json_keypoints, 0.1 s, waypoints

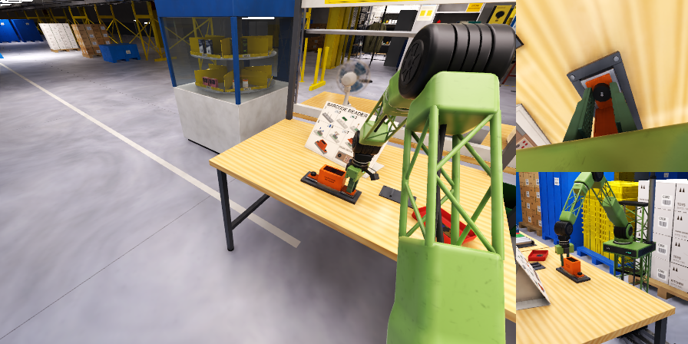R 871 98 32, 0 0 -100, -90 44 0, 26. Base. Camera 22 226 666, 76 29 -58, 35 -93 0
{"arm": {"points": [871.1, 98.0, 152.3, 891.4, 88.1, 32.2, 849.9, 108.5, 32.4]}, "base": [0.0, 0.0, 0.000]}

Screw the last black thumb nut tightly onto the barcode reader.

{"arm": {"points": [871.4, 97.2, 152.2, 896.6, 84.6, 32.1, 845.3, 110.3, 32.3]}, "base": [-0.2, -0.5, -0.001]}
